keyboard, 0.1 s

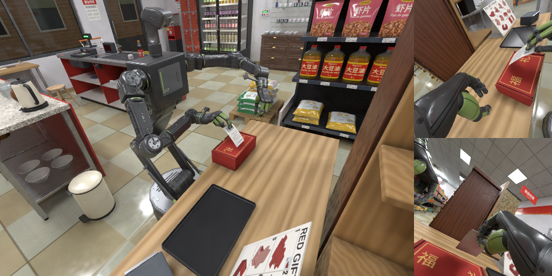R 75 502 830, 72 52 -46, 40 -85 -33, 0, tips 15 40 123, 24 51 125, 6 53 124, -10 43 56, -22 42 51. L 247 511 972, -24 97 -8, -30 1 95, 26, tips 15 -26 124, 24 -68 126, 6 -68 125, -10 -40 66, -22 -39 60. Base. Camera 1477, -4 56 83, 100 7 0

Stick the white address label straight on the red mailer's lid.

R> d2 f8 s3 i1 l1 L> a10 f3 s17 e5 l1 x1
